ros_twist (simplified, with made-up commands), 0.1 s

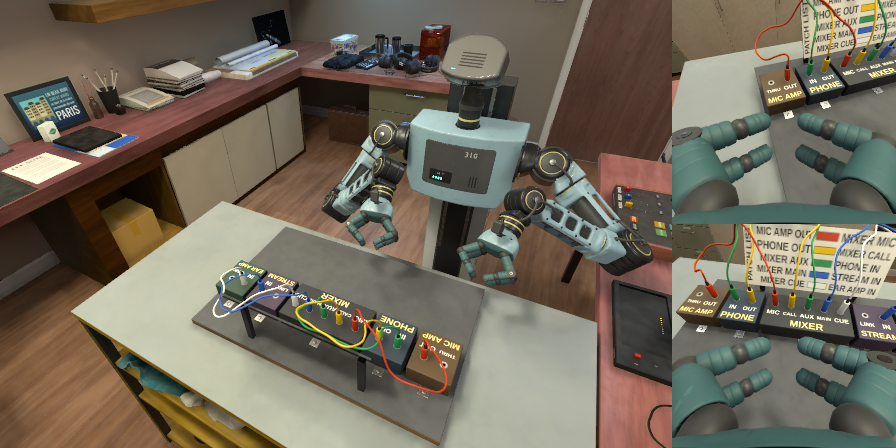R 484 -118 158, 82 11 -56, 16 -99 3, 22, tips 19 -19 109, 19 19 109, -19 20 109, -19 -20 109. L 483 147 157, 80 -22 -56, -29 -96 -3, 22, tips 19 19 109, 19 -19 109, -19 -19 109, -19 19 109. Base. Camera 1128 170 777, -69 -40 -61, -48 88 -4

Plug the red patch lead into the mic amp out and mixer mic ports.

finished: true
